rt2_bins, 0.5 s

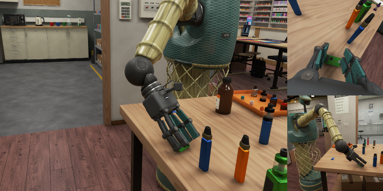R 906 -671 34, 63 35 -69, 48 -88 0, 48. Camera 1450 -1013 356, -88 36 -30, 37 93 3

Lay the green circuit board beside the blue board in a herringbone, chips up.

0 126 126 142 128 128 128 159
